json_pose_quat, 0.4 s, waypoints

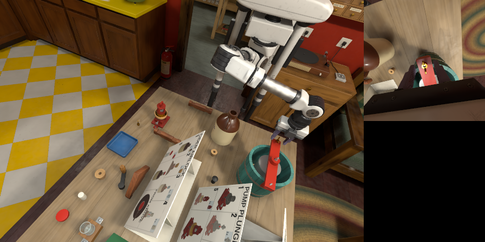R 610 210 992, -4 0 -100, 11 99 0, 46. Base. Camera 1208 -118 1613, -62 -14 -77, -35 93 11
{"arm": {"position": [0.610, 0.210, 0.992], "rotation": [0.019, -0.055, -0.998, -0.001], "gripper": 0.046}, "base": [0.000, 0.000, 0.000]}

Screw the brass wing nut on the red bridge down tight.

{"arm": {"position": [0.596, 0.225, 0.994], "rotation": [0.002, -0.088, -0.996, 0.000]}}
